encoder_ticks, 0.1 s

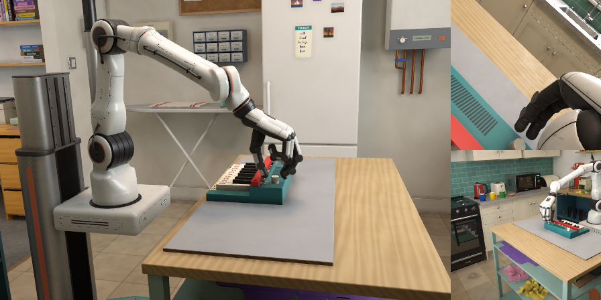R joints 17 2 113 22 43 -64, 606 -67 94, 0 2 -100, 97 25 1, 33, tips 22 40 176, 34 94 178, 9 94 177, -14 57 91, -31 57 83. Torso joints 409. Base. Camera 766 -1240 434, -24 94 -22, 97 24 -3
2238,2068,3336,2298,2536,1324,33,22,40,176,34,94,178,9,94,177,-14,57,91,-31,57,83,409,0,0,2048

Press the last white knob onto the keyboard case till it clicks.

2245,2046,3303,2249,2596,1345,40,22,36,176,34,97,178,9,98,177,-14,57,94,-31,56,84,409,0,0,2048
